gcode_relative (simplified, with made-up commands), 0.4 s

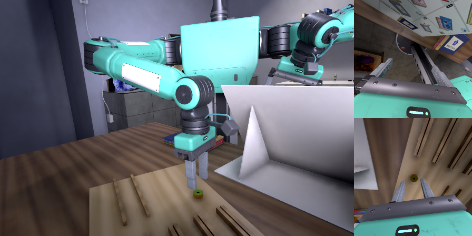R 611 -25 58, 0 0 -100, 93 -37 0, 42. L 343 218 206, -40 -23 -89, -20 -92 33, 110. Base. Camera 1034 52 312, -94 -27 -23, -26 96 -7

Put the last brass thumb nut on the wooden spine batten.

T1 G91 G1 X3.0 Y-0.4 Z-23.3 A0.5 B0.5 C0.5 S42.2
